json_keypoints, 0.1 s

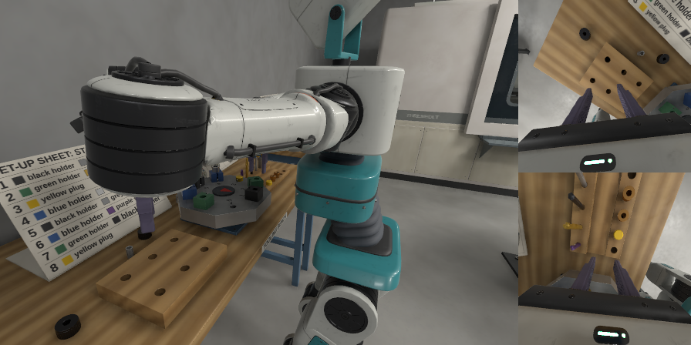R 397 -234 105, 1 0 -100, -100 -7 -1, 44. L 361 361 194, 0 0 -100, 73 -69 0, 60. Base. Camera -45 691 472, 40 -85 -35, -90 -43 2
{"right": {"points": [396.0, -233.7, 225.0, 428.7, -231.5, 105.2, 365.2, -236.3, 104.7]}, "left": {"points": [361.1, 361.1, 313.8, 390.4, 333.6, 193.9, 332.5, 388.6, 193.7]}, "base": [0.0, 0.0, 0.000]}

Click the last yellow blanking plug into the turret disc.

{"right": {"points": [381.3, -277.2, 198.1, 413.8, -276.2, 78.3, 350.1, -279.3, 78.0]}, "left": {"points": [361.5, 360.9, 313.7, 390.5, 333.6, 193.7, 332.6, 388.6, 193.8]}}
